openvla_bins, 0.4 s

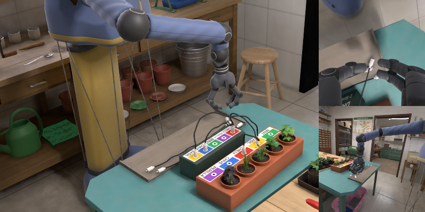R 294 6 2102, 15 87 47, 95 -26 18, 24, tips 0 -24 159, 15 23 160, -15 23 160. Base. Camera 1878, -7 -88 -47

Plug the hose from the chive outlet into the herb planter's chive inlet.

130 129 129 129 129 130 39 128 128 128 128 128 128 128 128 128 128 128 128
